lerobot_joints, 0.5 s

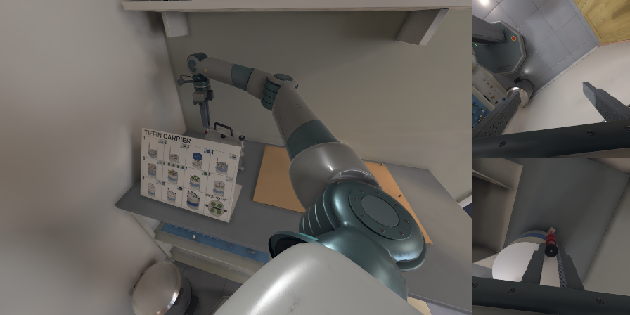R joints 96 46 -87 66 -89 98 -19, 716 -446 1068, 0 0 -100, 62 -79 0, 24. L joints 62 127 -39 129 121 -100 12, 199 554 1193, 0 0 -100, 0 100 0, 128. Torso joints 726. Base. Head -45 41. Camera 114 -58 1459, 53 -53 -66, -70 -71 0
{"right_j1.pos": 96.1, "right_j2.pos": 46.3, "right_j3.pos": -86.8, "right_j4.pos": 65.6, "right_j5.pos": -89.2, "right_j6.pos": 98.4, "right_j7.pos": -18.8, "right_grip.pos": 19, "left_j1.pos": 61.8, "left_j2.pos": 127.3, "left_j3.pos": -39.1, "left_j4.pos": 128.7, "left_j5.pos": 120.7, "left_j6.pos": -99.8, "left_j7.pos": 11.7, "left_grip.pos": 100, "t1.pos": 726.4, "forward.pos": 0.0, "left.pos": 0.0, "turn_left.pos": 0.0, "pan.pos": -44.6, "tilt.pos": 41.4}

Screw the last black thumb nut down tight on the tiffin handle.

{"right_j1.pos": 95.8, "right_j2.pos": 46.3, "right_j3.pos": -86.4, "right_j4.pos": 65.6, "right_j5.pos": -89.6, "right_j6.pos": 98.6, "right_j7.pos": 52.3, "right_grip.pos": 16, "left_j1.pos": 61.8, "left_j2.pos": 127.3, "left_j3.pos": -39.0, "left_j4.pos": 128.6, "left_j5.pos": 120.7, "left_j6.pos": -99.8, "left_j7.pos": 11.7, "left_grip.pos": 100, "t1.pos": 726.2, "forward.pos": 0.1, "left.pos": 0.2, "turn_left.pos": 0.0, "pan.pos": -44.5, "tilt.pos": 41.4}
